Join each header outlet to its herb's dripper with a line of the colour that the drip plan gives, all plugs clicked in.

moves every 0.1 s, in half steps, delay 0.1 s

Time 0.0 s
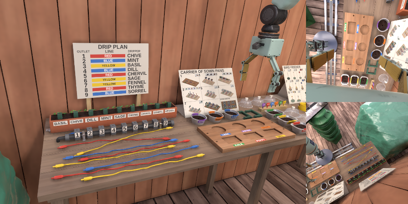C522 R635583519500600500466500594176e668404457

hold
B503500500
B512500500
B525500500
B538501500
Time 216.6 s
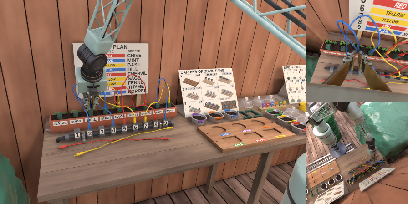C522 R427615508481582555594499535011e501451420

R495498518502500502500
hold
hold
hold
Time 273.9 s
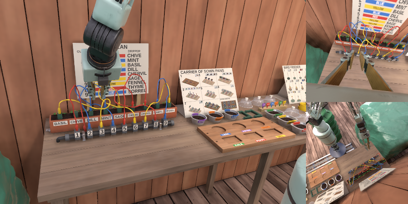C522 R447583466480574564595499531024e516417387

R535492530504518500500
R519496515504510500500
R508498506
hold
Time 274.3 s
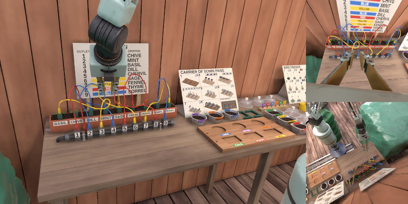C522 R455581473487573567598500519024e518416390

hold
hold
hold
R477508513504496500496
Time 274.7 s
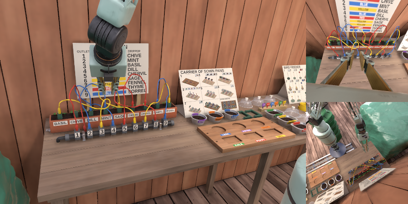C522 R455581473488573567598500518024e517416389

R451516526510490500500
R428526541518482501500
R416528546524476503500
R407530550526470507500
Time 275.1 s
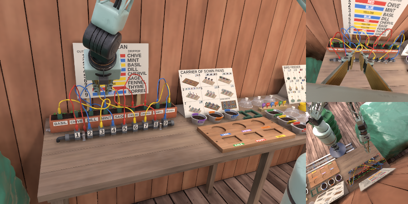C522 R447584478484569571597498524020e511422392

R403532553525468511500
R413532554521470515500
R427534555517474515500
R449532552511482513500
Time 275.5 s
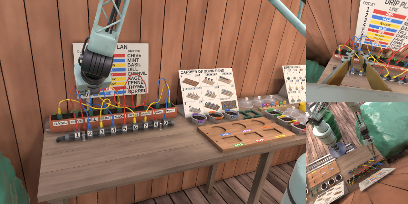C522 R428591489467556576591497542020e501437400

R468526542
R485512525
hold
hold
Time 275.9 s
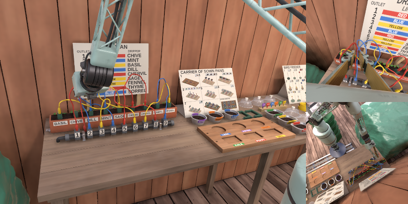C522 R420596497459551576588499548020e497446408

R500500500
hold
hold
R489510515
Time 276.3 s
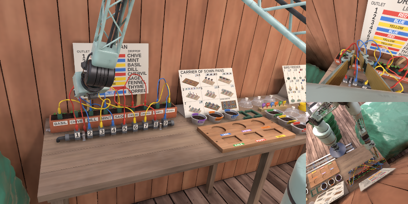C522 R420596497458551575587500549020e497446409

R480522531
R476530541
R480524539502498502500
R484518531
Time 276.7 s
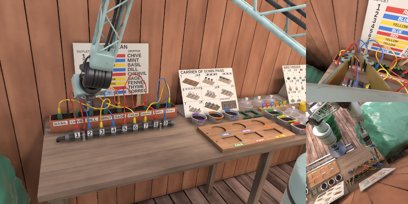C522 R416600503458551575587499548020e495451412

R487514523
R494506510
hold
hold
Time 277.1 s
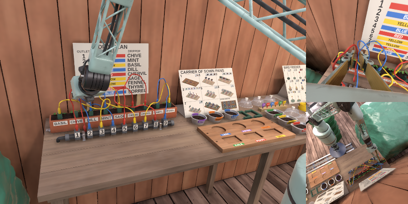C522 R414603507458550575587500549020e494455415

R500498500500500500480
hold
R500500500
hold
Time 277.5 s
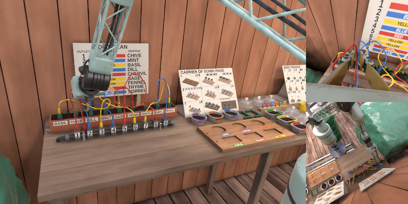C522 R414603508458550575587500549015e494455415

hold
hold
hold
hold
R502486492
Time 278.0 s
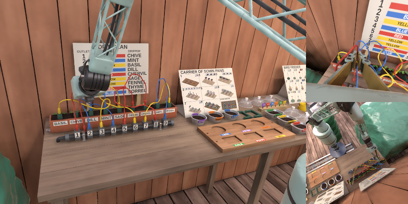C522 R414603508457550575587500549003e494455415

R507470482
R511454473
R514450469
R516448465
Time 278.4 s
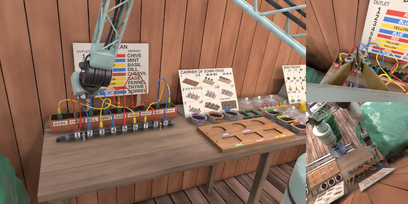C522 R415596503457550575587500550003e496450412

R518448459
R520454453
R521464447
R525474441
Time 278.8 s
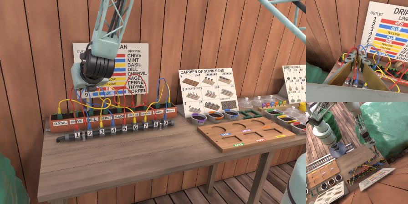C522 R419586494457550575587500550003e501439405

R529486439
R529492439
R527498439
R527502443
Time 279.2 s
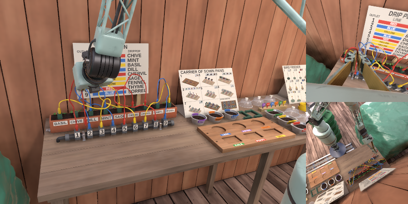C522 R425583481457550575587500550003e503433398

R523500449
R516502469
hold
hold
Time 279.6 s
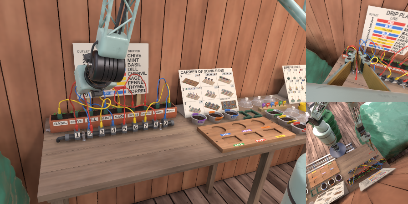C522 R430583473457550575587500549003e502430392

hold
hold
hold
hold
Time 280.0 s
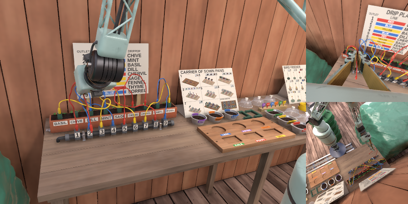C522 R429583473458550575587500549003e502430392

hold
hold
hold
R520506501500502490500
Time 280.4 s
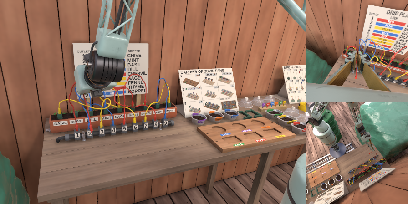C522 R429583473458550575587500549003e502430392

R540514504503502478500
R548516504504504468500
R542516506504504462500
R536514504502506458500
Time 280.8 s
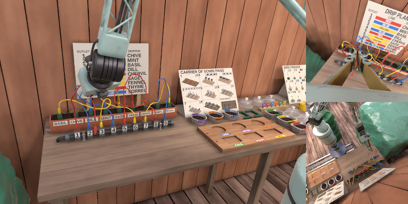C522 R437586474466554577586485549003e503430392

R536512502500504458500
R536512502496504458500
R538512504492502460500
R538514504486502461500
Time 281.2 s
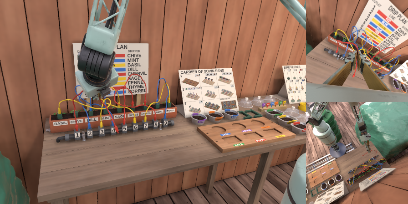C522 R445589474484562577578460548003e502429389

R542516504482500463500
R542516504476498465500
R542516504473496469500
R542514504469494472500
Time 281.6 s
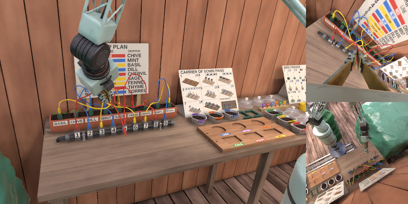C522 R453592475501573568565448555003e505428391

R542514504467492476500
R542516504465490482500
R542516502467490486500
R542514502466488490500
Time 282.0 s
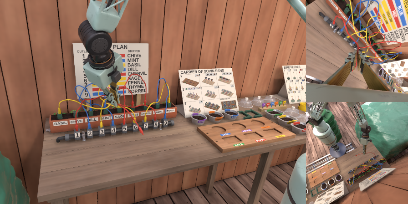C522 R462595476510585551553452570003e510426398

R540514504466486494500
R540516506466484498500
R540520504468484502500
R538520504470484507500
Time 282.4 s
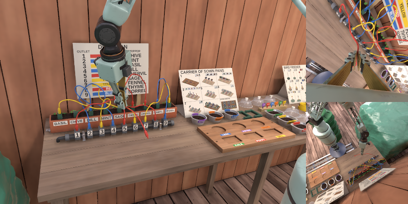C522 R470599477509594532543467584003e518424407

R534526504474482509500
R530532503475482511500
R524536501477482511500
R516538503481480513500
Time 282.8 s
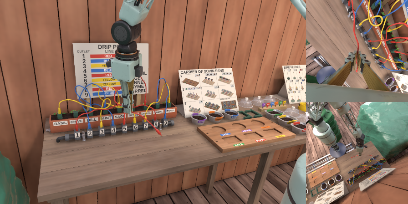C522 R476604477501599516533484593003e526424417

R508540502483478513500
R502548502487480513500
R494566502489480513500
R488582503491482512500
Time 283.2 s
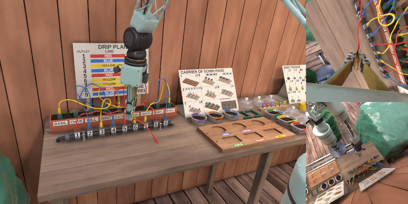C522 R477613478491599505520497598003e529429426

R482586503496490508500
R480578501
R484562499
R488544501
